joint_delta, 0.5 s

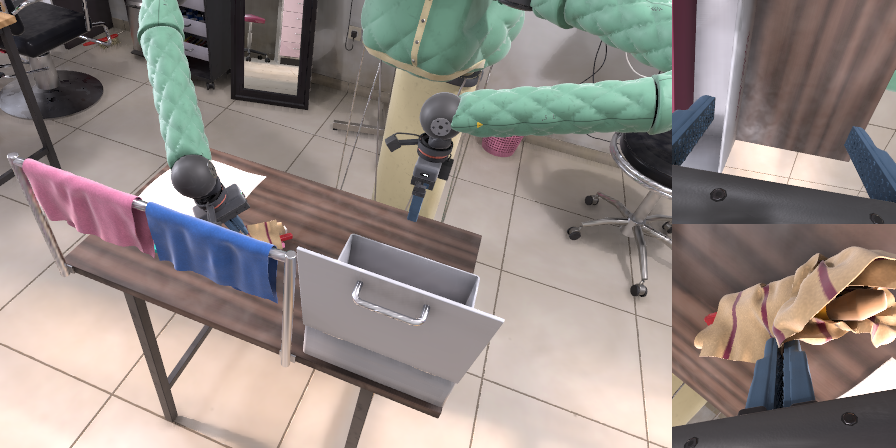R joints 82 23 -112 80 114 -68 -13, 767 -17 828, -39 19 -90, 78 -44 -43, 3. L joints 99 66 -120 134 77 -72 -5, 536 302 972, 0 0 -100, -96 -28 0, 110. Torso joints 780. Camera 1330 587 1653, -62 -38 -69, -60 80 10

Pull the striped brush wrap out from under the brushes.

R541518467567444584687501 L500500500500501500500501
